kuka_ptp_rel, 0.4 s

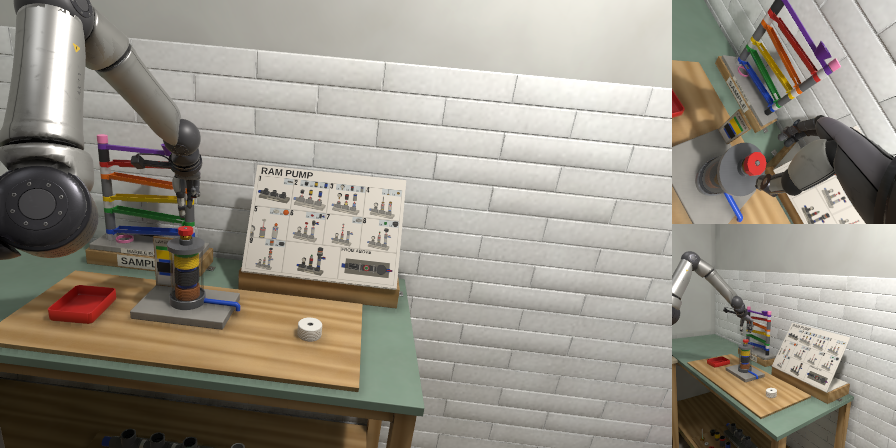R joints 150 -1 -37 115 -94 26 90, 471 -353 276, 0 0 -100, 97 -22 0, 53, tips 13 6 105, 20 71 105, 5 72 105, -8 34 56. Torso joints 801. Base. Camera -521 -266 611, 85 -40 -34, -40 -91 9

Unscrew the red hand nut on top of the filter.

PTP_REL {A1 -0.94, A2 1.38, A3 0.28, A4 -0.50, A5 0.76, A6 0.27, A7 -3.05}
GRIP(27.0)
SET_thumb({thumb_x 1.0, thumb_y 16.7, thumb_z -3.0})
SET_index({index_x -1.0, index_y -10.8, index_z -1.1})
SET_middle({middle_x 0.0, middle_y -6.4, middle_z -1.9})
SET_ring({ring_x 0.0, ring_y 0.0, ring_z -1.9})
SET_base({forward 0.1, left 0.3, turn_left 0.01})
